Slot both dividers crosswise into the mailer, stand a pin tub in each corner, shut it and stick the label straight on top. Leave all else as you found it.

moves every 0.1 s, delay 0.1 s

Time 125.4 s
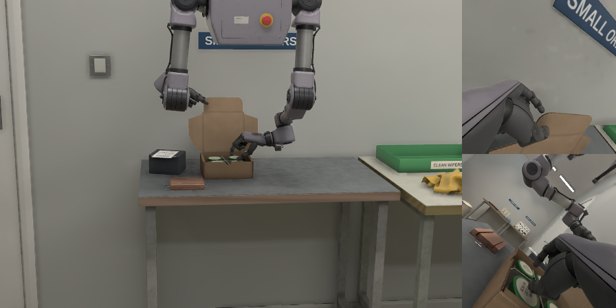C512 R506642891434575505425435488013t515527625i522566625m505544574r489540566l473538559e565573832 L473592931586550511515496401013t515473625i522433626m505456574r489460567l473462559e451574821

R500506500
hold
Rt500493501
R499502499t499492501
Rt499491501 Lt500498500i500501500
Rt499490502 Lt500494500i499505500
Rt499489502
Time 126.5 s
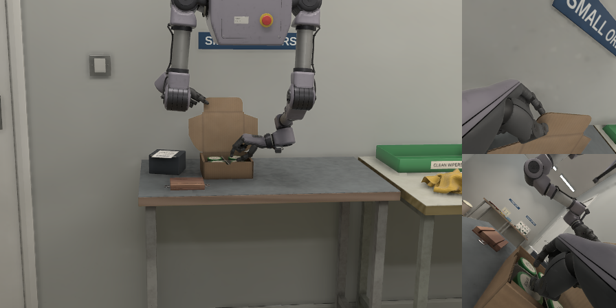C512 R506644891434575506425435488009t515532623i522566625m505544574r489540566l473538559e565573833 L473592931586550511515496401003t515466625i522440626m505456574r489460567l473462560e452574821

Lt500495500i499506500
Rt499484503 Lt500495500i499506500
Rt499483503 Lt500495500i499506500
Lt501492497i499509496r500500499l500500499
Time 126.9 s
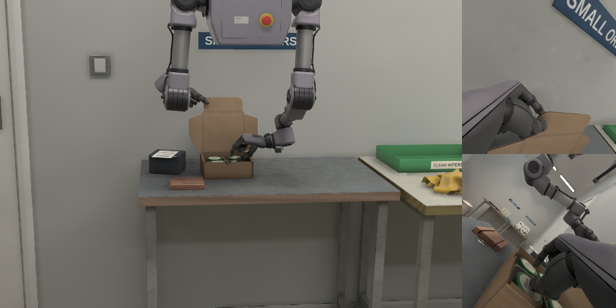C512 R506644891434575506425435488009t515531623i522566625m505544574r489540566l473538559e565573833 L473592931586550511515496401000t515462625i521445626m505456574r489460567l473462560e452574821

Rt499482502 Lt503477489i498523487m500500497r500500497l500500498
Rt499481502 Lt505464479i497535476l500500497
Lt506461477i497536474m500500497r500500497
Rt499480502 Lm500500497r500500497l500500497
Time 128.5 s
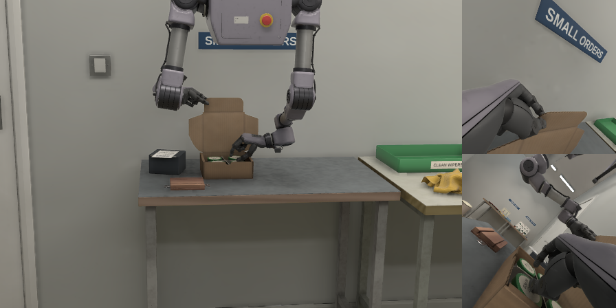C512 R506643892434575506425435488011t516529624i522566625m505544574r489540566l473538559e565573833 L475592923586550511505514401000t515460624i521448625m505455563r488458556l473461552e445571812

Rt498474502 L501503495516510502500
L501504495515510502500
L501504494516510503500
L501504494516510503500
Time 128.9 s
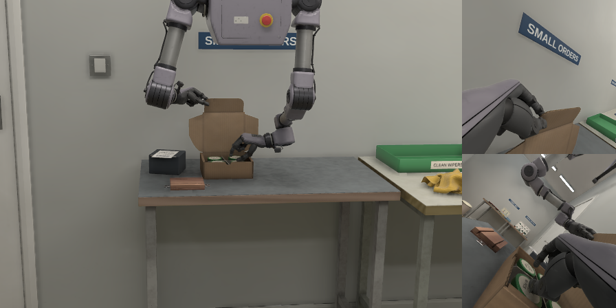C512 R506643892434575506425435488012t515528624i522566625m505544574r489540566l473538559e565573833 L475592920586549511491537407000t516460624i521448625m505455563r488458556l472460551e436569813

Rt497474501 L501505493516510502500
L501506493516510502500
L502506492516510502500
L501506493516510502500
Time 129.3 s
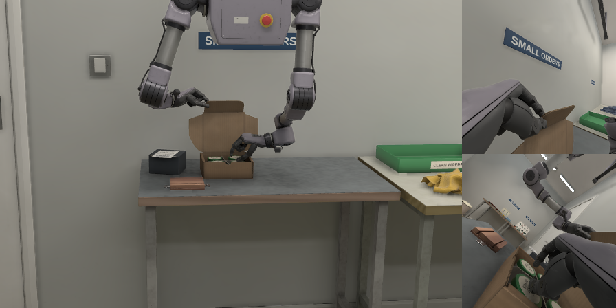C512 R506643891434575506425435488012t515529624i522566625m505544574r489540566l473538559e565573833 L475593918586550511478556421000t516460624i521448625m505455563r488458556l472460551e431568815

L501506495514509502500
L501507497512508502500
L501508498512508502500
L501510498513509503500
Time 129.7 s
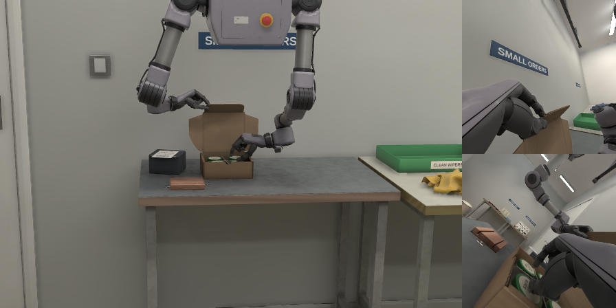C512 R506643891434575506425435488012t515529624i522566625m505544574r489540566l473538559e565573833 L476595916586549512468571437000t516461624i521447625m505455563r488458556l472460551e430569819

Rt498474501 L501512498514510503500
L501514498515510503500
L501516500515511504500
L500517502515511505500
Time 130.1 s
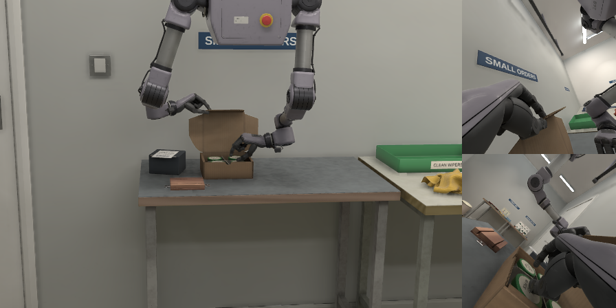C512 R506643891434575506425435488012t515528624i522566625m505544574r489540566l473538559e565573833 L476600915587548512461582458000t516461624i521447625m505455563r488458556l472460551e431570826

L500516503515511504500
L500516503515511504500
L501514504515510504500
L501512504513509505500
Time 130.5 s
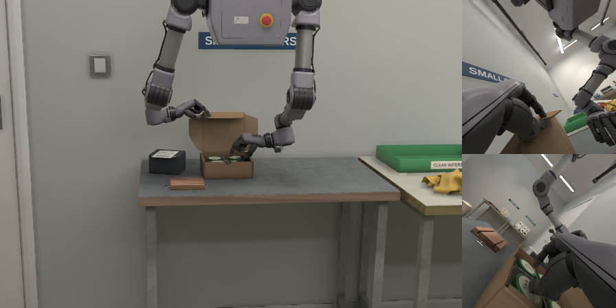C512 R506643892434575506425435488012t515528624i522566625m505544574r489540566l473538559e565573833 L476606916587548512454588484000t514460624i521447625m505455563r488458556l472460551e434571838

L500509503509507505500
L500506502506505504500
hold
hold
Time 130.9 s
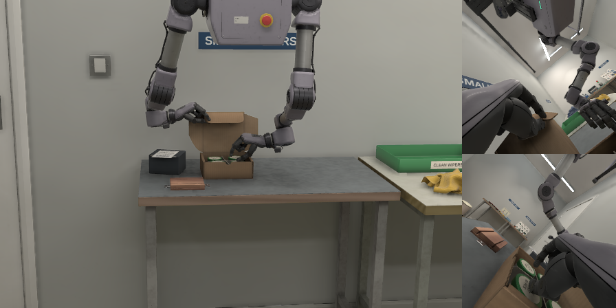C512 R506643891434575506425435488012t515528624i522566625m505544574r489540566l473538559e565573833 L476610917587548511452588502000t512459623i521447625m505455563r488458556l472460551e435571847

hold
Rt500495501i500496499 L500498497498499502500t504480492i498521490
Rt500506498i499490497m500500497r500500497l500500498 L500495494496498502500t501500500i500501500
Rt501514496i499483495 L500492490494497502500t500501500i500499500
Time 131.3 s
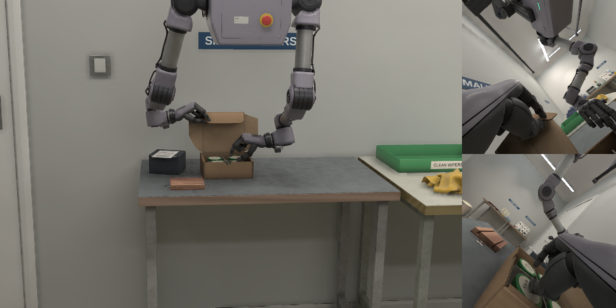C512 R506643892434575506425435488011t515529624i522565625m505544574r489540566l473538559e565573833 L476610917587548511451587501000t512459623i521447625m505455563r488458556l472460551e435571846

Rt500495501i500504501m500500501r500500501l500500501 L500490488493496501500
Rm500500502 L498490486491495500500t500499499i500499499
L495490487490494499500t500500499
Rt499492502 L487492491488493498500t500504499i500497499m500500501r500500501
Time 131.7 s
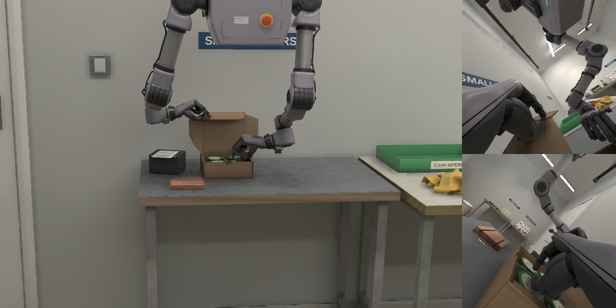C512 R506644891434575505425435488004t516534622i522562624m505544574r489540566l473538559e565573833 L475605912586550510451586489000t512462624i521443626m505455563r488458556l472460551e433571835

R501500500t499491502 L479493494487492498500t502510500i501493499m500501505r500502505l500501504
R503495500t499490502 L474492496487492499500t502511501i501490499m500502507r500502506
R506488500t499489502 L473491497489493500500i501492500m500502508r500502507l500501505
R511478501t500492502 L479490500498498503500t501503501i500497501m500500506r500501505l500501505
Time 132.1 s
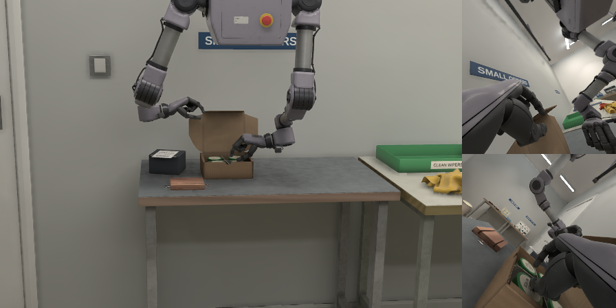C512 R507643891434575505425435488011t515529624i522566625m505544574r489540566l473538560e565573833 L467602909586550510455583468008t513469623i522437625m505456567r489459560l473461554e424568826

R514469503t500500501 L487490502506503505500t501501501m500499504r500500504
R516469507503500499500t500504499 L493492504510506506500
R516473512507500498500t500505499 L495494503511507506500i500501500l500500501
R523472518512498495500 L496494504515508507500m500500501
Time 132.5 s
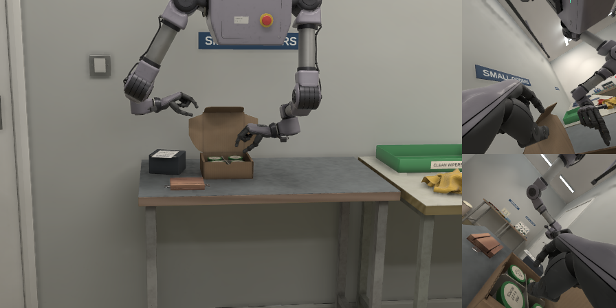C512 R512632893435576507424436487016t515524625i522566625m505544574r489540566l473538560e570572827 L460598910582556511449581472013t515473624i522434626m505456573r489460565l473462559e417564826

R533470521516495492500 L497494506518510509500
R537472523518491489500 L497496507519512511500
R538474525517488487500 L496497507520513512500
R532479526513486488500 L496499507520514512500
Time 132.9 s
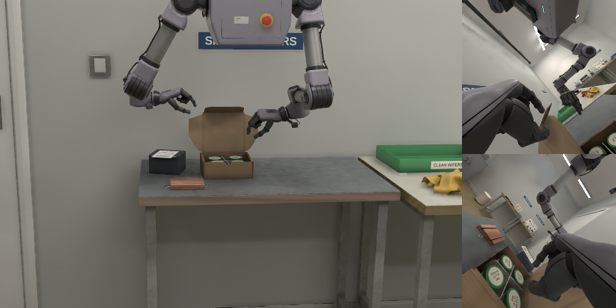C512 R526619902444580520419451468013t515527624i522566625m505544574r489540566l473538560e582571827 L458596912576563515436577501013t515473625i522434626m505456574r489460566l473462559e416564832

R525483526509486491500 L497502506519514513500
R515484526504487496500 L496504505517512513500
R507484525500488500500 L496505503514511511500
R497479525498488505500 L497506501510509509500
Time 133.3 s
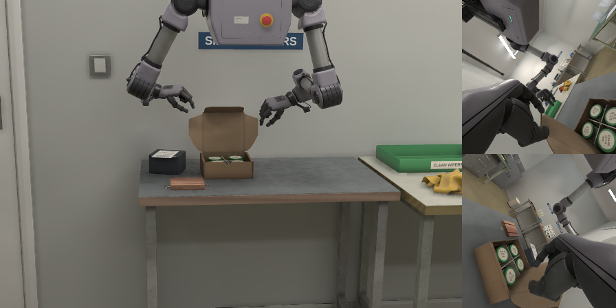C512 R537611914450584521423468445013t515527624i522566625m505544574r489540566l473538560e591571841 L456597915567572520427558535013t515473625i522434626m505456574r489460566l473462559e418565839

R491475525497489509500 L498505501507507507500
R491479519497491508500 L498504500505505506500
R494488511498495506500 L499503500503503504500
R496495504
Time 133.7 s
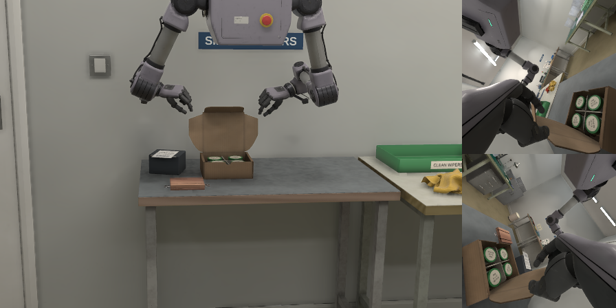C512 R535601923440579509436459435013t515527624i522566625m505544574r489540566l473538560e590572859 L455599915560577522425544550013t515473625i522434626m505456574r489460566l473462559e420566841

R499498501
hold
hold
hold
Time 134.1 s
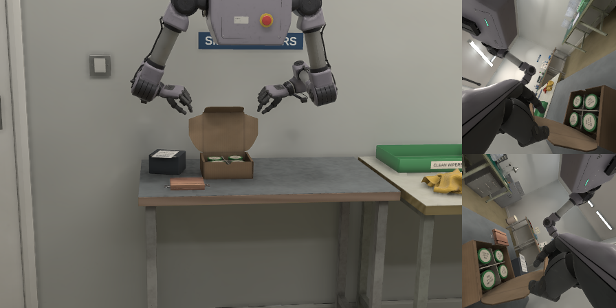C512 R534599924437577508438456434013t515527624i522566625m505544574r489540566l473538560e589572861 L455599915559577522425543551013t515473625i522434626m505456574r489460566l473462559e421566841

hold
Rl500498505
Rl500502508
Rl500502509
Rl500503509
Rl499504509
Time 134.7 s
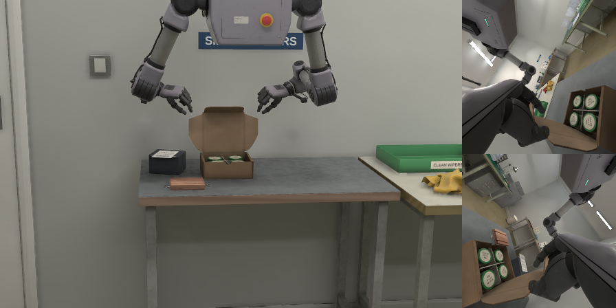C512 R534599924437577508438456434013t515527624i522566625m505544574r489540566l473539569e589572861 L455599915559577522425543551013t515473625i522434626m505456574r489460566l473462559e421566841

Rl499505509
Rl499506509
Rl499507508
Rl499507508
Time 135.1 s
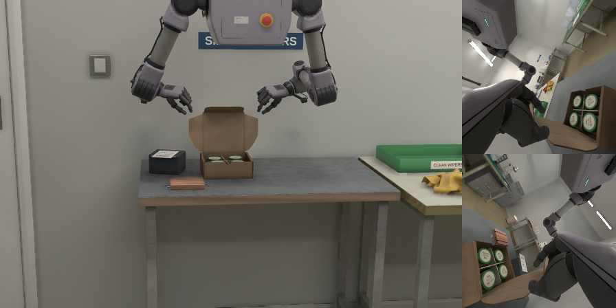C512 R534599924437577508438456434013t515527624i522566625m505544574r489540566l472544580e589572861 L455599915559577522425543551013t515473625i522434626m505456574r489460566l473462559e421566841

Rl498508507
Rl498509507
Rl498510506
R500500501l498510505 L500500501
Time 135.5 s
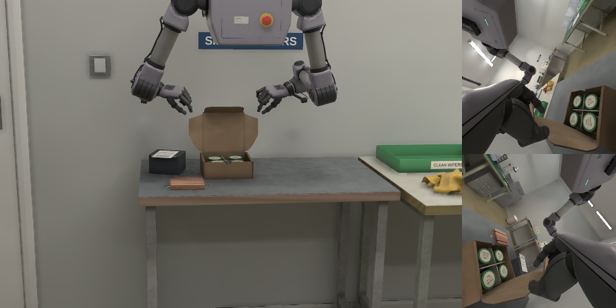C512 R534599924437577508438456434013t515527624i522566625m505544574r489540566l470554589e589572861 L455599915559577522425543551013t515473625i522434626m505456574r489460566l473462559e421566841

R498502506498499500500l498511505 L501502506498501500500
R496504511495499500500l498510504 L501505513495501500500
R492507518493500499500l498508503 L504508521493500499500
R489512520492500498500l499506503 L507513522492500499500
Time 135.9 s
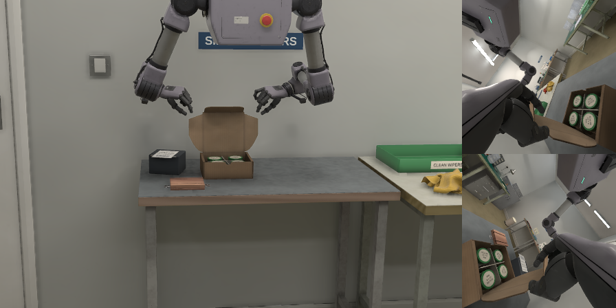C512 R532601929438578502438453437013t515527624i522566625m505544574r489540566l467569596e585572867 L456602920560578517426547549013t515473625i522434626m505456574r489460566l473462559e425567850

R486516513494500499500l499504503 L511517516
R485518505l499504503 L514519508497500500500
R488516499498502499500l499504503 L512516501496496500500
R492510500496506499500l499504502 L507508501494492500500
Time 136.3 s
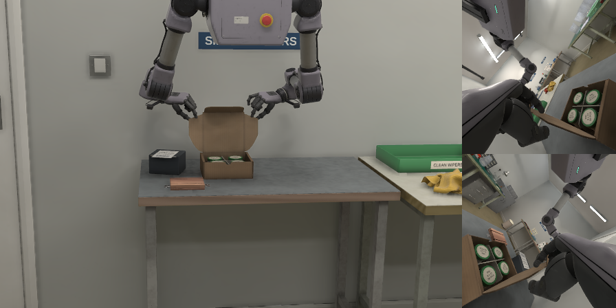C512 R526608932438578497438449440013t515527624i522566625m505544574r489540566l466573599e578572872 L460608924561578512427551545013t515473625i522434626m505456574r489460566l473462559e432568857

R496505499492510499500l499504502 L503503499491490500500
R499502498490512498500l499505502 L501501498489488500500
R500500498489513498500 L500500498488486500500
R500499499488513498500l499505502 L499499498488485499500
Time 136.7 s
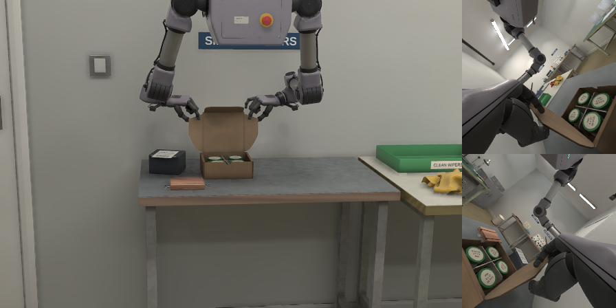C512 R525610932440580497428444460013t515527624i522566625m505544574r489540566l465580602e578573868 L461610924559580510420556521013t515473625i522434626m505456574r489460566l473462559e431569852

R501500498488513498500l499505501 L500500498488486499500
R501500498489514498500l499505501 L501500498488486499500
R500500497489514498500l499505501 L501500497488486499500
R499500496489513499500l499505501 L502500496489486499500
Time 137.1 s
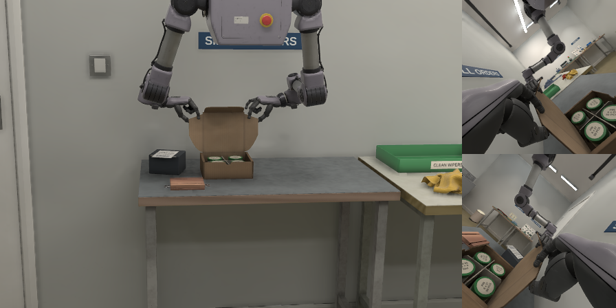C512 R525610931441581495421441483014t514527624i522566625m505544574r489540566l464585604e580573863 L461610923558581508419558496013t514473625i522434626m505456574r489460566l473462559e430570846

R499500496489513499500l499505500 L503500495489486498500t502500500
R499501495489514499500l499505500 L503501494488486498500
R498501494489514499500t502501500l499505500 L503501495488486499500t503498500
R497501494488514499500l499505500 L504501495488485499500
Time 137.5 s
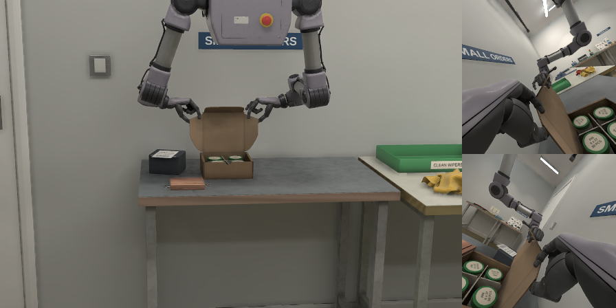C512 R525610929442581493419442510014t512526624i522566625m505544574r489540566l462592604e582574856 L462610921558581505424557469013t513474625i522435626m505456574r489460566l473462559e429570838

R496501494489513498500l499505499 L505502495489485498500t504498499
R496502495489514498500 L506502496489486498500
R496502495489514499500 L506502496488486499500
R495502495488514499500 L506503497488485499500t504499500
